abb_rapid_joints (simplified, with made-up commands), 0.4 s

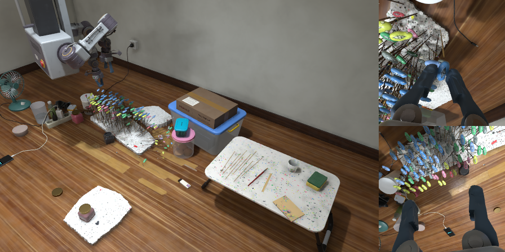R joints 122 -2 61 107 53 -22 18, 312 -4 492, 0 0 -100, 0 -100 0, 72. L joints 92 -1 -16 95 -22 8 -62, 337 259 254, 10 -10 -99, 87 49 4, 13. Torso joints 40. Base. Camera -386 -1649 1306, 52 61 -60, 77 -64 2
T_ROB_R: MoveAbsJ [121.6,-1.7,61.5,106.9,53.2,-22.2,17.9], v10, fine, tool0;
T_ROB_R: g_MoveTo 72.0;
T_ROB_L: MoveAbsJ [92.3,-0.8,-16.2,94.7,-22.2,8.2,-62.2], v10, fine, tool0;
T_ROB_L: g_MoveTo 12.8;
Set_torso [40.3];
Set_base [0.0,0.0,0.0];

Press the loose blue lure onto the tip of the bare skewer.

T_ROB_L: MoveAbsJ [91.7,-0.5,-16.3,93.2,-22.2,7.4,-61.9], v20, fine, tool0;
T_ROB_L: g_MoveTo 10.3;
